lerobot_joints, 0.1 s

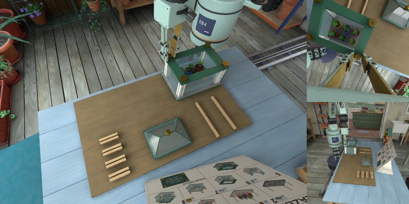R joints -8 30 123 0 27 109, 644 82 180, 0 0 -100, 98 -19 1, 34. Torso joints 167. Base. Camera 1099 393 680, -37 -34 -86, -66 75 -1
{"j1.pos": -7.7, "j2.pos": 29.9, "j3.pos": 123.0, "j4.pos": -0.2, "j5.pos": 26.9, "j6.pos": 109.0, "grip.pos": 19, "t1.pos": 166.9, "forward.pos": 0.0, "left.pos": 0.0, "turn_left.pos": 0.0}

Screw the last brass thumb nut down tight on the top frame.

{"j1.pos": -7.6, "j2.pos": 29.9, "j3.pos": 123.0, "j4.pos": 0.0, "j5.pos": 26.8, "j6.pos": 87.7, "grip.pos": 19, "t1.pos": 166.9, "forward.pos": -0.1, "left.pos": 0.1, "turn_left.pos": 0.0}
